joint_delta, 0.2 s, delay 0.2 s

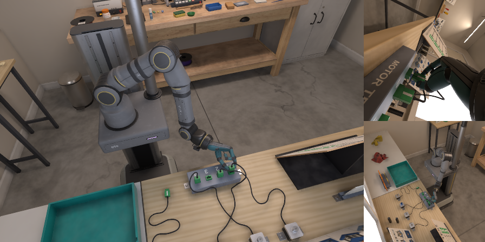R joints -76 53 -15 120 24 -66 -62, 377 384 74, 93 6 -37, -1 99 14, 6, tips 13 28 104, 15 55 105, 5 38 52. Torso joints 587. Base. Camera 742 150 783, -67 12 -73, 24 97 -7

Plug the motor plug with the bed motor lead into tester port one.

R510513512488516488524494t503520492i501480492m500500500 B500500500
